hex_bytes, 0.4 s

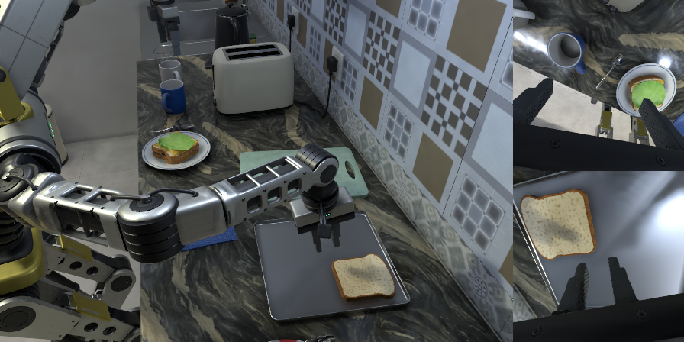R 134 636 585, 18 98 5, -96 19 -19, 27. L -263 456 1211, 0 100 0, 48 0 -88, 110. Base. Camera 718, -1 61 79, 100 1 0

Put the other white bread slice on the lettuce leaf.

9B771B9917EE8478C3C1A800800800800800800000800800800
